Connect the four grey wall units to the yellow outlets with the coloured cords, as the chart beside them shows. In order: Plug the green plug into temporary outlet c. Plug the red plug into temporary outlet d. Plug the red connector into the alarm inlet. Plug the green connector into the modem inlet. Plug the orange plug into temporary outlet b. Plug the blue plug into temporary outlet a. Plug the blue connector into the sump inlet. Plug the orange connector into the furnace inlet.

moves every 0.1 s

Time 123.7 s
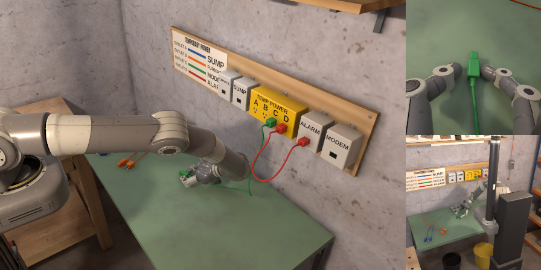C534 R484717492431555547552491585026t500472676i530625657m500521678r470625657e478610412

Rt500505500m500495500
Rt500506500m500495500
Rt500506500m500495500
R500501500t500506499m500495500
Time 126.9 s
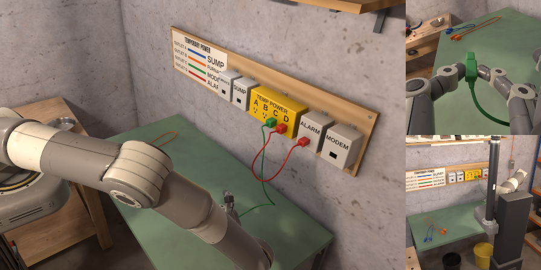C534 R501684420454520586586535538012t500478676i530593677m500513677r470594677e472592352

R529482488501510515500t500518493m500474487r500501500
R529483487501510514500t500521491m500469483
R529484486501511514500t500524489m500465480
R530484486502511514500t500527488i500501500m500462477
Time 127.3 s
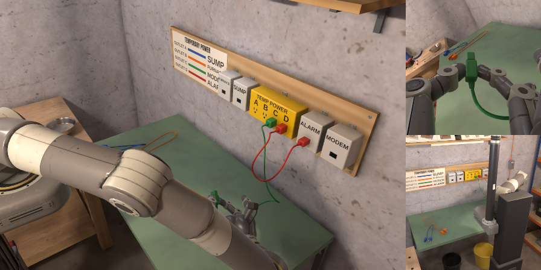C534 R514676414465510593581554525011t500478675i530594676m500513677r470595677e472596351

R531484486502511514500t500529486m500458473
R531485485501511515500
R531485484501511515500t500530485
R531485483501511514500
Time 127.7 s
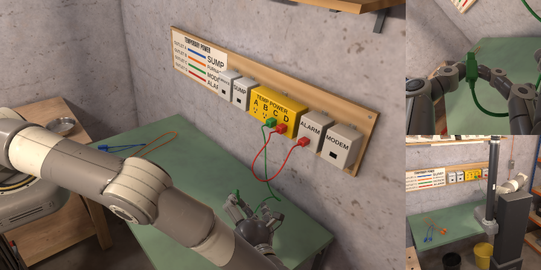C534 R528669407479502598570570513011t500479675i530595676m500513677r470595677e472600350

R531485484501511514500
R531486484501511514500
R531485485501511514500
R531484485501511514500
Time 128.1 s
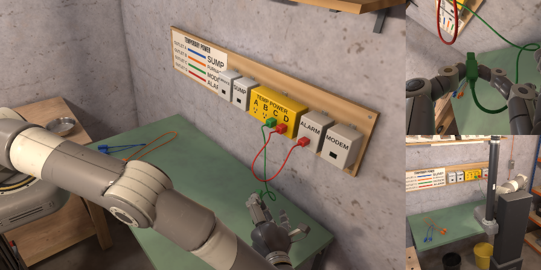C534 R543662400494499600554584504011t500479675i530595676m500513677r470595677e472602350

R530483487501511514500
R528482488501512514500
R527479491501512515500
R525477494500511515500
